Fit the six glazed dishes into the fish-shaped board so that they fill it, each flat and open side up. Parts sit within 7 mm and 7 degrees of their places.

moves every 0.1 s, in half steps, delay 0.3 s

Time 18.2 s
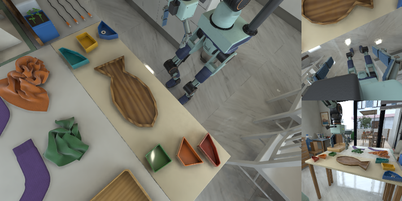C568 R538627384500600500446500584138e602521432

hold
B504500501
B513500504
B526500509
B539500513
B549501516
B556501518
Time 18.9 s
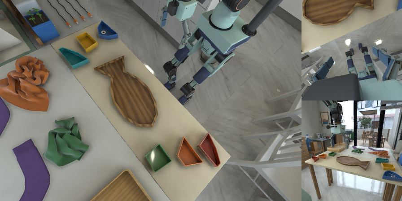C568 R536627382499600499445500583138e600521431

B560501520
B563501520
B561501520
B556501519
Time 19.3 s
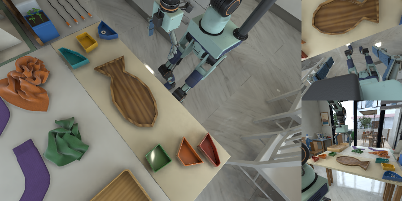C568 R521627365500600499441500581138e585521419

B548501516
B539500513
B528500509
B516500505
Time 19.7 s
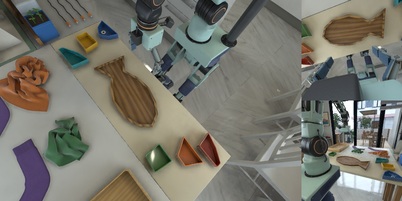C568 R504627343500600500436500577138e564521401

hold
hold
hold
hold
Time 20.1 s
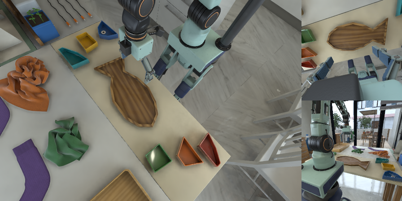C568 R497627334500600500434500575138e554521392

hold
hold
R485508509500500500460
R468518516500502500460
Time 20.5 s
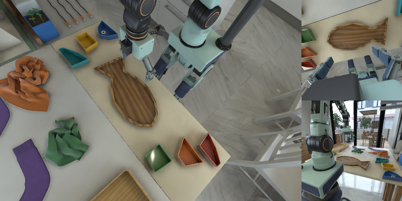C568 R498627335500600500434500575138e555521392

R446530526500502500460
R431538537500502500460
R416546543500502500460
R405552549500504500460
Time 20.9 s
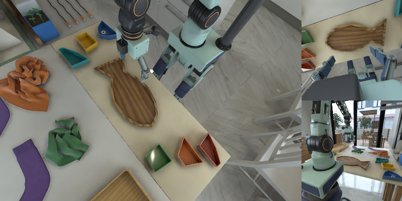C568 R493630337500600499435500576122e553522391

R401554550500504502460
R402552552500502502460
R401550550500502502473
R400552552500504502500
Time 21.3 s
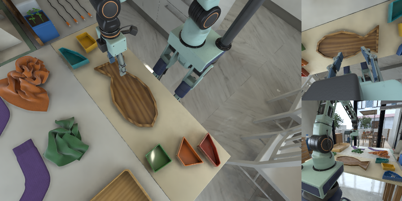C568 R474641347501600500437501577064e540526388

R401550550500504502500
R401548550500504502500
R403548550
R401548550500502502500
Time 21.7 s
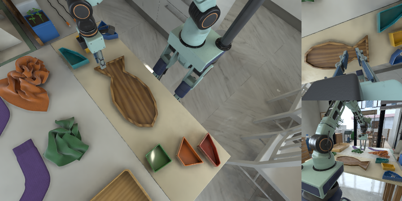C568 R451652358501600500438501579030e523535386

R401544548500504502500
R403540548
R418534541
R435524532499502504500
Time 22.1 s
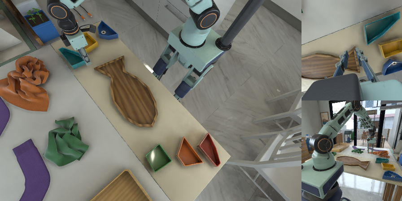C568 R429663369501600500440501580030e505549388

R457514520
R473512511500502502500
R488526502
R496542501
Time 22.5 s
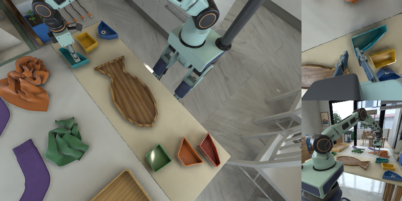C568 R413669378501600500442501581030e493565391

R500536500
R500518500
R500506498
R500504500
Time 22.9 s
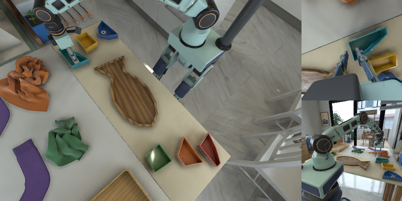C568 R410676379501600500442501582030e490571392

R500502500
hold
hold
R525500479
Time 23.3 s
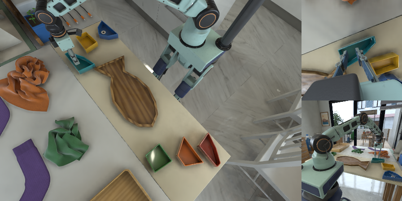C568 R410678379500600500442500582030e489572391

R548498459
R549496457
R538498471500502500500
R520500484
R505498495
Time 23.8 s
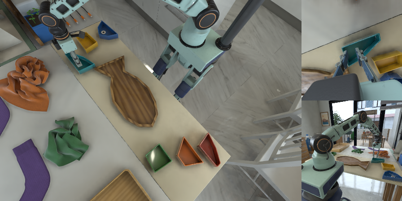C568 R415678374500600500442500582030e492567389

hold
R500502500
hold
hold
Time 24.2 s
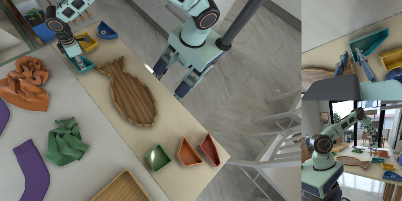C568 R421677370500600500443500582030e495563387

hold
R500512500
R500528500
R500538500
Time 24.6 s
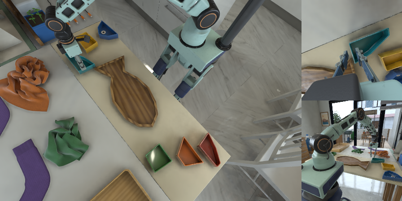C568 R421678370500600500443500582030e495564387

R500540500
R500530500
R500520500
R500508500
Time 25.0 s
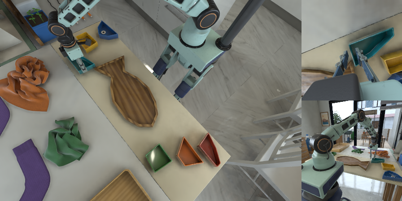C568 R421684370500600500443500582030e493566387

hold
hold
hold
R500500500500498500470
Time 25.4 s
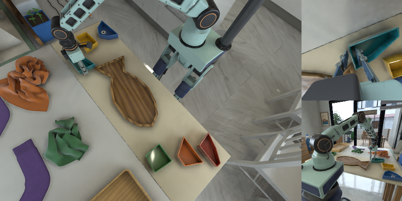C568 R421688370500600500443500582030e492569386

hold
hold
hold
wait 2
R500498500
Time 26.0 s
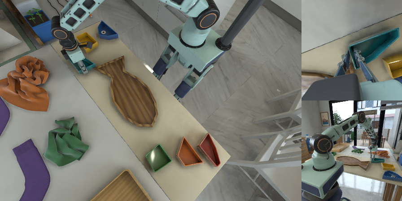C568 R421687370500600500442500582012e492569386

R500484500
R500464500
R498448500
R502440500
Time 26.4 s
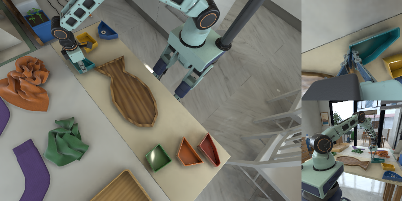C568 R421687370500600500442500582003e492569386

R517442493502502502500
R538452485502504502500
R560466473502504502500
R579478466502506500500
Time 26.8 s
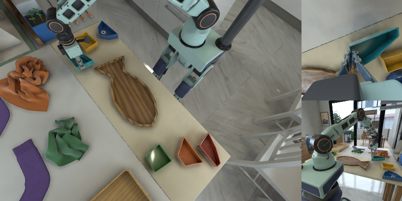C568 R421678370500600499442501582003e495563387

R598488458502506500500
R610494454502506500500
R616498453502508500500
R617498451504508499500
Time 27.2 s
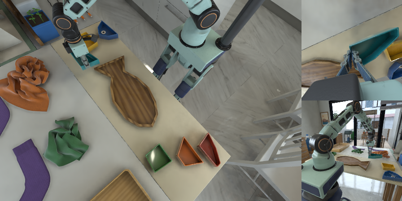C568 R433670365499600500445499584003e504551384

R617498451504508499500
R615498451502508500500
R613498451502508500500
R613498451502508500500
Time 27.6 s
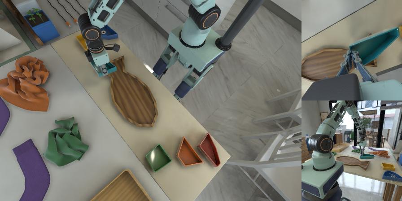C568 R459670355498600502450498587003e519540379

R596506459502506500500
R576512470502504500500
R551516479
R530520487502502500500
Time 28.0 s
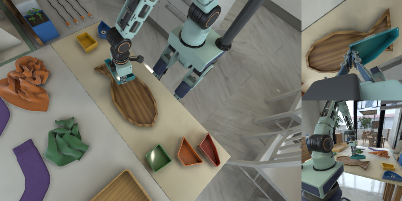C568 R484669344498600503456496590003e533533374

R513532496
R504542499
R500532500
R498514500
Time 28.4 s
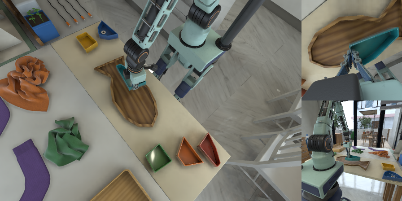C568 R497673339498600504458495591003e538533370

R500504500
R500502500
hold
hold
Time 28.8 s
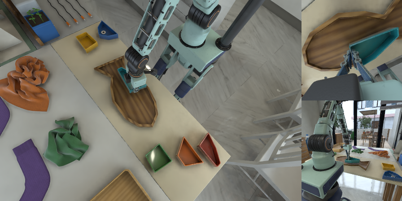C568 R497680339498600504458495591003e534536366

hold
R500500500
R502506500500500500500
R502510500
R502510500
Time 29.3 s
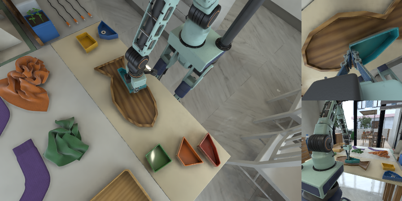C568 R497681339498600504458495591003e534536366

R500510500
R500510500
R500508502500500500500
R503508504
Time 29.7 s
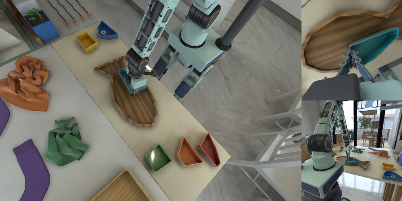C568 R497683339498600504458496591003e533537365

R503510504
R502510502
R500498500
hold
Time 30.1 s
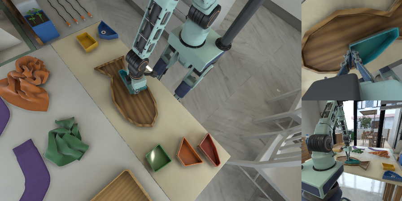C568 R498685339498600503458496591004e532539364

hold
hold
R500498500
hold
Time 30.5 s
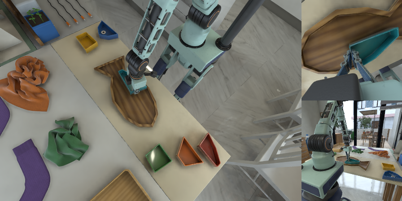C568 R498685339498600503458496591003e531539364

R500500502500500500524
hold
hold
hold
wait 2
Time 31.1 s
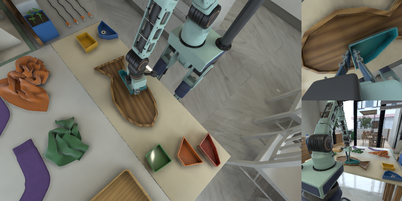C568 R498685339499600503458497591018e531539365

R502498500
R502488500
R500478500
R500468500
R504462497500498500500
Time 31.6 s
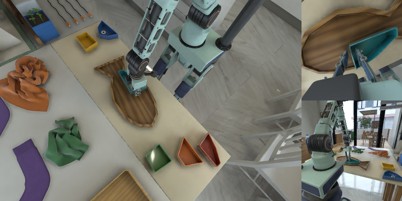C568 R498685339498600503458496591030e532539364

R516464489500494500500
R530470476500488498500
R550478461500482498500
R568484447500476500500
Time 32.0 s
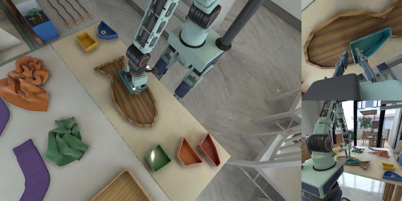C568 R499677339498600503457496590030e535535368

R585494438500470500500
R592498433500468500500
R595500428500466498500
R595500426500466498500
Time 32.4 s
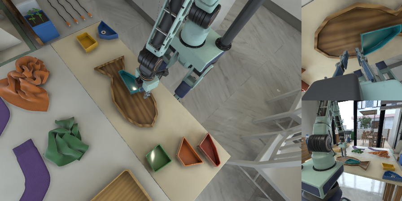C568 R511673329498600503443497582030e542532368

R595502428498466498500
R597502428498466498500
R595500430500466498500
R595500428500468498500
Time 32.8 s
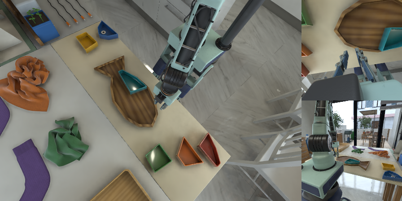C568 R532673314498600502424497565030e550532362

R595500428498468498500
R597500426498466498500
R595500428500466498500
R595502428500466498500
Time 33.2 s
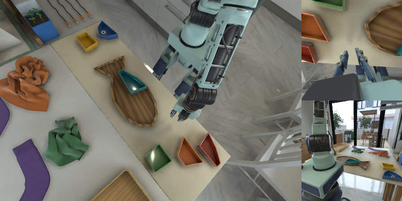C568 R554673298498600501410498544030e557535355

R595500428498466498500
R595500430498466498500
R595500430498466498500
R591504431498468498500
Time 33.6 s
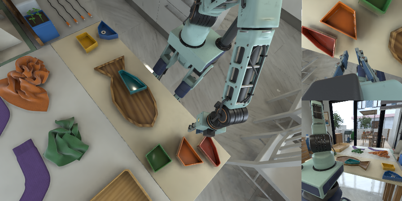C568 R575673282498600501402498519030e564542345

R579510441500472498500
R561516455500478498500
R539520469498486498500
R524520484498492498500
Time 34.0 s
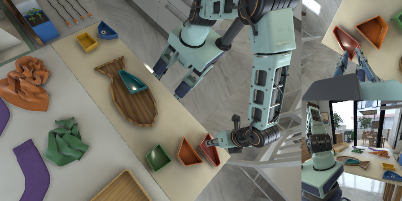C568 R596673268499600500400499494030e572551336

R509514492
R502506498
hold
hold
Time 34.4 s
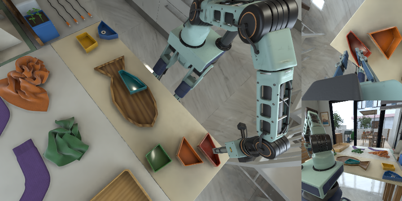C568 R604677262500600500401500484030e576559330

hold
R502514502
R507530503500502500500
R504540501
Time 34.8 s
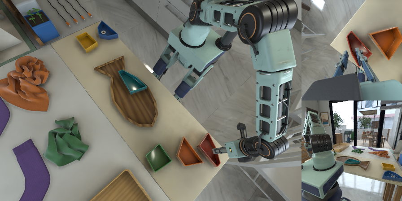C568 R604678262500600500401500484030e576560330

R502538500
R500530500
R500518500
hold
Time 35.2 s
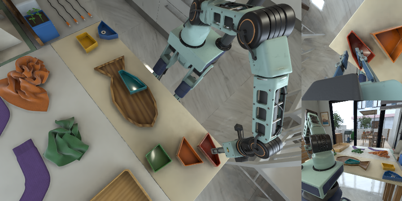C568 R605684262500600500401500485030e577562328

hold
R500500500
hold
R500500500500500500470
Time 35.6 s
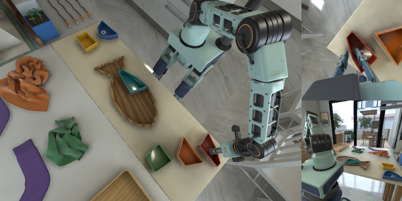C568 R605688262500600500401500485030e578565327

hold
hold
hold
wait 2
R500498500
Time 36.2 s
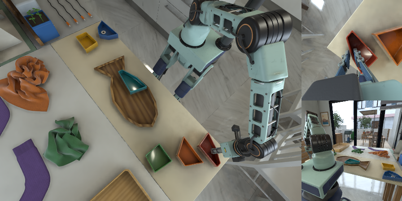C568 R605688262500600500401500485010e578565327

R500484500
R500466500
R500448500
R498440502502502500500
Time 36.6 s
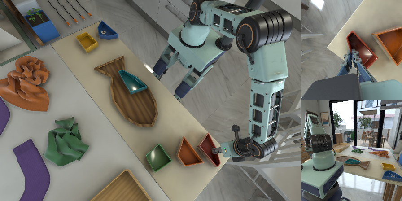C568 R605687262500600500401500485003e578565327

R487444508502510500500
R471454517500518500500
R450468529500530500500
R436478538500542502500
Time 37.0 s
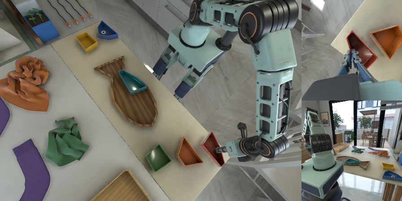C568 R604676262501600500401501487003e576559330

R423488548500552502500
R412494554500558502500
R409498557502560500500
R409498557502562500500
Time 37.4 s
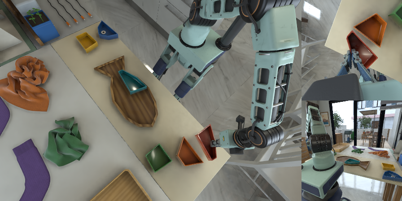C568 R593670269500600500401500513003e573550337

R409498557502562502500
R411498557502560502500
R411498557502558502500
R411498557502558502500
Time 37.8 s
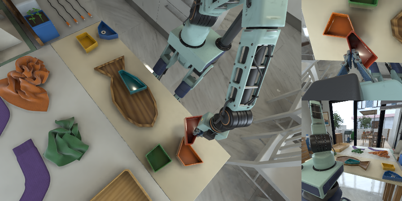C568 R572670282501600500418501557003e567542345

R411498557502560502500
R411498557502560502500
R411498557502560502500
R411500557500560500500
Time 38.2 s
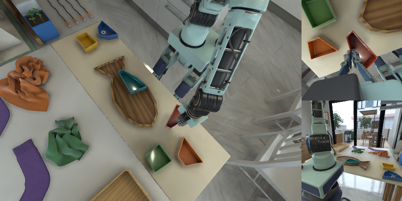C568 R552670294501600500452500588003e562536352

R410500555500560500500
R407498557502560502500
R409498557502560502500
R411498557502560502500
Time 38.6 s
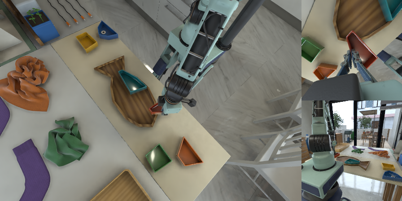C568 R532670306501600500497500600003e557534357

R411498557502560500500
R409500557502560500500
R409500557502560502500
R411498557500560502500
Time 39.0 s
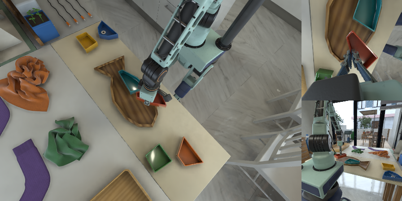C568 R512670319501600500542499591003e550533360

R409498557500560502500
R409500557500560500500
R410500555500560500500
R412500554502558502500
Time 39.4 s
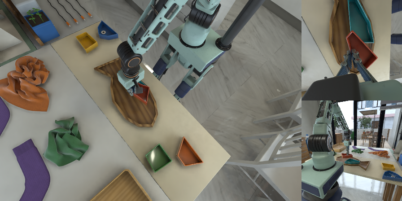C568 R491670331502600500579499562003e543535361

R425504548502550502500
R442512537500540500500
R460516525500526502500
R478520514500514502500
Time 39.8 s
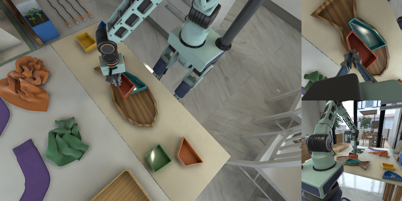C568 R472670343502600500598498521003e533540361

R491530506
R496540501500502500500
R500530500
R500514500
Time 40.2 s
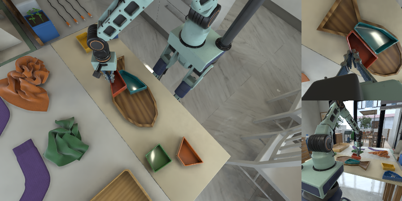C568 R464675348502600499600498503003e527545359

R502506500
hold
R500500500
hold
